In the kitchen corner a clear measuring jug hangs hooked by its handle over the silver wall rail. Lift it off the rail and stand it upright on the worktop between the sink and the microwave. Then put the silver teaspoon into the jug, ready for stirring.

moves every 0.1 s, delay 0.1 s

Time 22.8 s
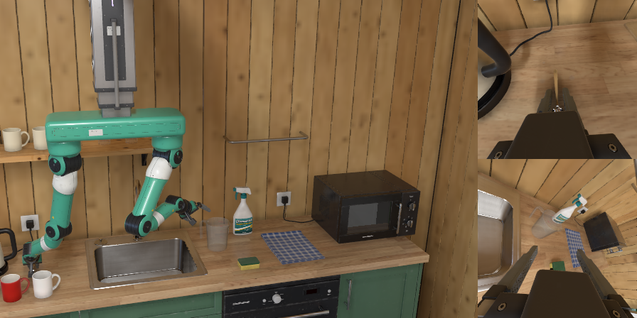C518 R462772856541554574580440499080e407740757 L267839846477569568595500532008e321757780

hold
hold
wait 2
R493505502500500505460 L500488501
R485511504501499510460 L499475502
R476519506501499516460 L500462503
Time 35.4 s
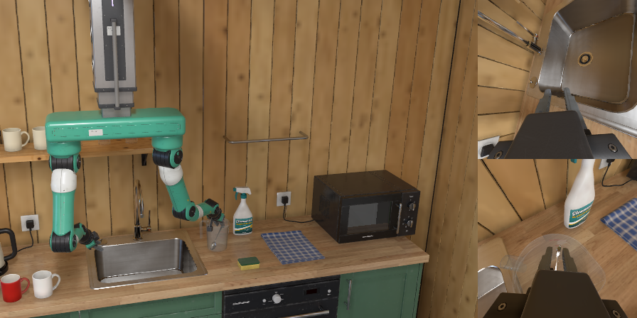C518 R483812920517570570593512465020e445753825 L346810847519565574548560436026e337752743

R495452478509502496500
R494452473510502495500
R493453471510502495500
R494459473510502496500
R495467478508502497500
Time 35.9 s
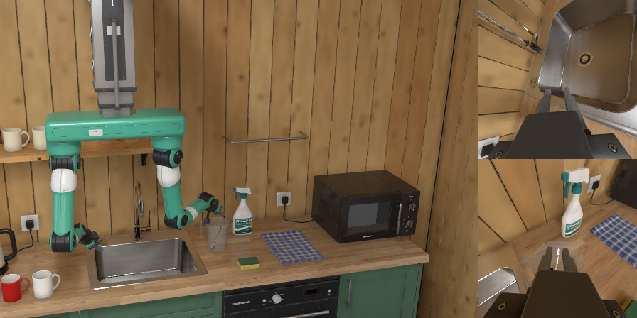C518 R481793910522560577593511464020e437757810 L346810847519565574548560436026e337752743

R497478486506501498500
R498488493
hold
hold
hold
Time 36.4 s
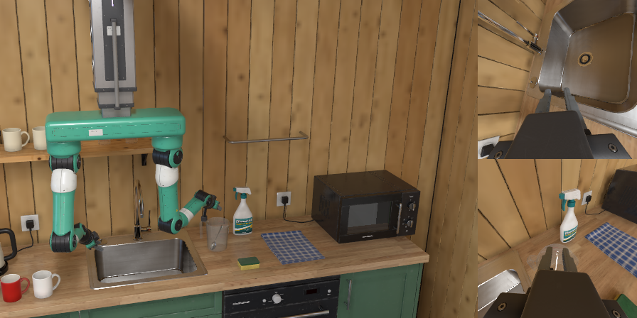C518 R479783904525553581592512464020e433758802 L346810847519565574548560436026e337752743

hold
hold
hold
hold
hold
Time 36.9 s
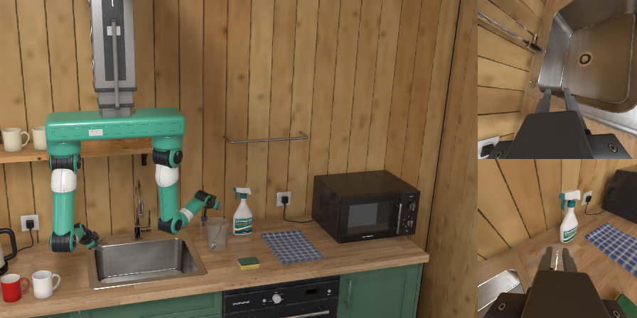C518 R479783904525553581592512464020e433758802 L346810847519565574548560436026e337752743

hold
hold
hold
hold
hold
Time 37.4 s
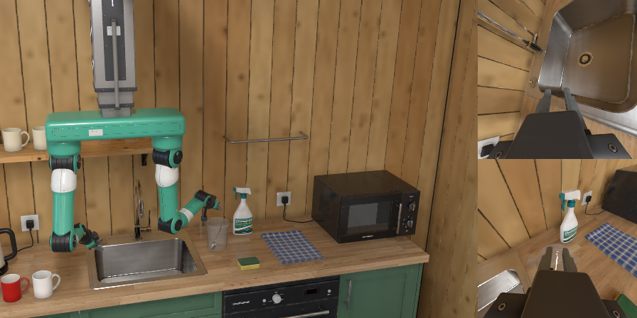C518 R479783904525553581592512464020e433758802 L346810847519565574548560436026e337752743

done
